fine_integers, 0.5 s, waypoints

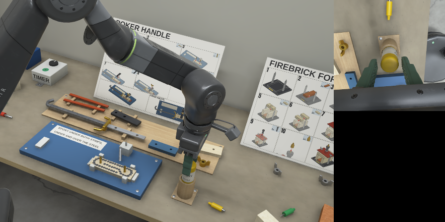R 135 -573 117, 0 0 -100, -82 58 0, 44. Base. Camera -494 -298 772, 77 -24 -59, -23 -97 10
13453,-57290,11703,-14428,27886,31,4379,0,0,0

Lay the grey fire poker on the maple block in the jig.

20760,-52117,15636,-14433,27882,44,4379,9,15,0
